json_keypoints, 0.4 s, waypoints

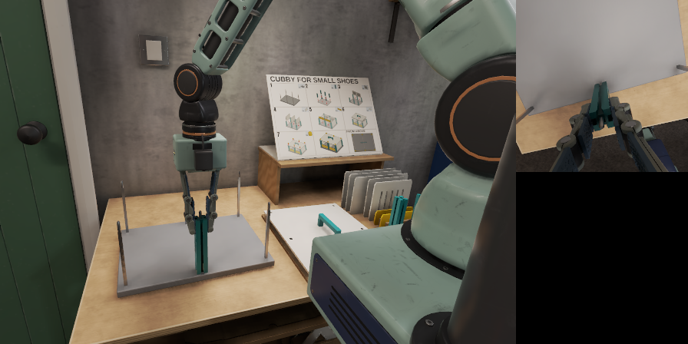R 410 245 139, -2 1 -100, 2 -100 -1, 23. Base. Camera -166 328 453, 89 -32 -33, -32 -95 4
{"arm": {"points": [412.5, 243.2, 258.5, 409.2, 266.1, 138.8, 409.9, 223.0, 138.3]}, "base": [0.0, 0.0, 0.000]}

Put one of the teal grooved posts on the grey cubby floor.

{"arm": {"points": [357.8, 233.1, 257.3, 351.1, 243.3, 137.5, 351.2, 223.3, 137.4]}, "base": [-0.2, 0.3, 0.000]}
